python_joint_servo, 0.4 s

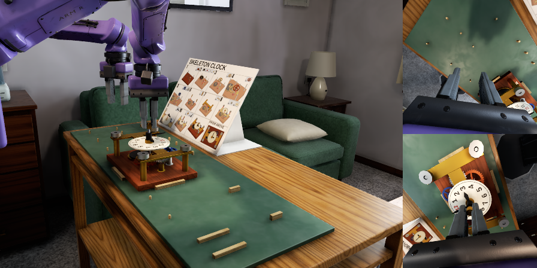R joints 123 15 57 99 99 76 151, 460 -20 936, 0 0 -100, -97 25 0, 14. L joints 104 60 77 112 -50 -105 -61, 469 242 947, 0 0 -100, 58 -82 0, 40. Torso joints 714. Base. Camera 109 -820 1179, 52 80 -30, 84 -54 3
right.servo_j([2.140, 0.257, 0.986, 1.729, 1.732, 1.331, 2.636])
right.gripper.move(0.014)
left.servo_j([1.824, 1.053, 1.344, 1.958, -0.876, -1.835, -1.059])
left.gripper.move(0.040)
torso.move(0.714)
base.move(0.000, 0.000, 0.000)

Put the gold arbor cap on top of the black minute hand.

right.servo_j([2.128, 0.254, 0.981, 1.729, 1.726, 1.317, 2.644])
right.gripper.move(0.000)
